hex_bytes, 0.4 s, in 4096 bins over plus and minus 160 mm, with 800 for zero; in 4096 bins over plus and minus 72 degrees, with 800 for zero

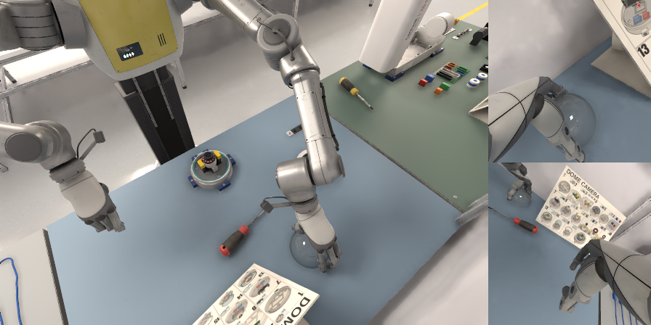R -338 562 249, 0 100 0, 59 0 -81, 23, tips 15 23 122, 17 78 124, 7 47 80, -11 43 71. L 145 680 205, 0 100 0, -59 0 81, 104, tips 8 13 132, 25 -114 134, 6 -114 135, -11 -114 131. Base. Camera 705, -3 81 59, 100 4 0

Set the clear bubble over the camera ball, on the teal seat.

800800800800800800C6B8008008008008008008008008008008008008008008008008008001DB80176082480183480A7FF82380380183C801800800800
